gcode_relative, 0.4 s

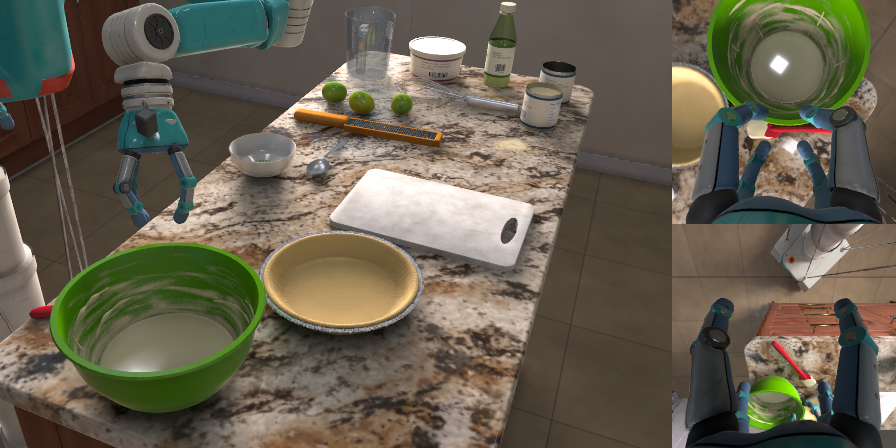R 352 43 231, 0 0 -100, 0 100 0, 126, tips 0 -73 123, 72 0 123, 0 72 123, -72 0 123. L 500 272 148, 46 -7 -89, 51 -80 32, 49, tips 0 32 123, 31 0 123, 0 -31 123, -31 0 123. Camera 1230 194 598, -77 33 -54, 38 93 3

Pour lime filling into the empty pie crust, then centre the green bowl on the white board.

T2 G91 G1 X5.7 Y-3.7 Z-26.2 A0.0 B0.0 C0.0 S49.7
